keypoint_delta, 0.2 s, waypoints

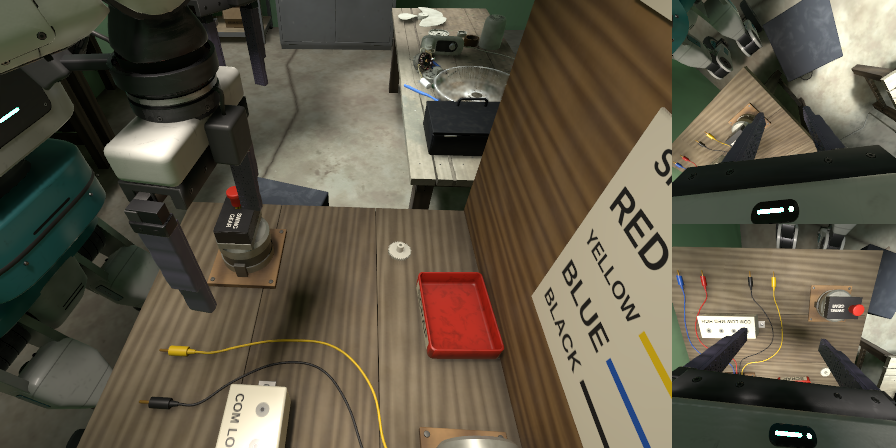R -118 306 256, 0 100 0, 19 0 98, 128. L -158 300 599, 5 99 -10, 58 5 81, 68. Base. Camera 516, -1 73 68, 100 1 0

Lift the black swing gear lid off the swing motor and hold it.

R500500500 L500507476511499480491497497
